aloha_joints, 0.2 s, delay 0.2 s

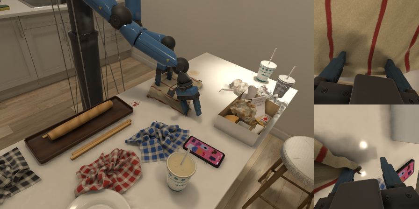R joints -25 50 18 -18 -42 -54, 720 28 952, 50 0 -87, 87 -1 50, 61. L joints -10 0 100 0 -99 10, 433 154 933, 1 0 -100, 0 -100 0, 90. Torso joints 838. Base. Camera 1043 -650 1560, -49 61 -63, 73 67 9
[-0.173, 0.002, 1.739, -0.001, -1.729, 0.172, 0.96, -0.431, 0.878, 0.310, -0.314, -0.733, -0.947, 0.65, 0.838, 0.000, 0.000, 0.000]

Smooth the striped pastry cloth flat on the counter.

[-0.170, -0.008, 1.735, 0.007, -1.723, 0.169, 0.96, -0.429, 0.919, 0.218, -0.335, -0.681, -0.921, 0.64, 0.837, 0.000, 0.000, 0.000]
